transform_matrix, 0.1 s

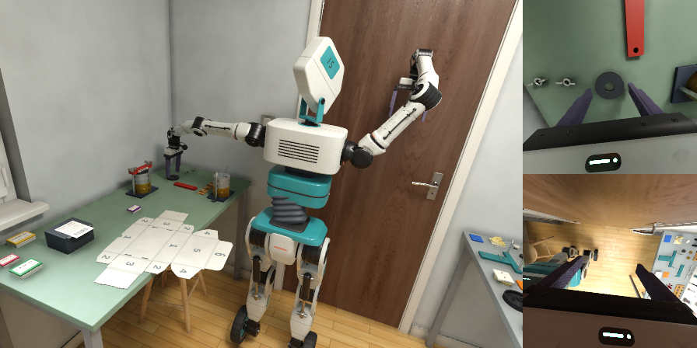R 330 -386 1357, 0 0 -100, 0 -100 0, 128. L 183 830 838, -1 8 -100, -100 -4 0, 86. Base. Camera -1190 -279 1566, 87 33 -38, 39 -92 9
right matrix: 1.000 -0.002 0.000 0.330 -0.002 -1.000 0.001 -0.386 0.000 -0.001 -1.000 1.357; gripper: 0.128
left matrix: 0.037 -0.999 -0.005 0.183 -0.996 -0.037 0.083 0.830 -0.083 0.002 -0.997 0.838; gripper: 0.086
base: 0.000 0.000 0.000

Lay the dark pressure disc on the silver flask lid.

left matrix: 0.037 -0.999 -0.006 0.183 -0.996 -0.038 0.085 0.830 -0.085 0.003 -0.996 0.827; gripper: 0.089
